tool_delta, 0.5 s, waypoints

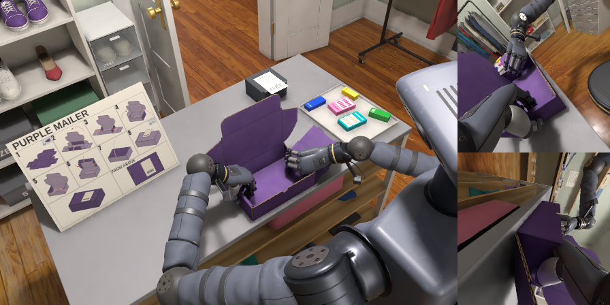R 121 951 841, -55 48 68, -78 -1 -63, 0, tips 16 40 123, 21 52 126, 3 51 124, -12 49 122, -27 49 109. L -38 948 705, 0 100 1, -85 1 -52, 19, tips 15 -30 124, 21 -64 125, 4 -65 125, -13 -62 122, -28 -63 109. Base. Camera 988, -6 73 68, 100 8 0

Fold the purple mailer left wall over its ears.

R505500505499497499500t503532483i498478489m502492495r501496498l500500500 L500500515500500500484t501487497i500504499m500502500r501501500l501501500
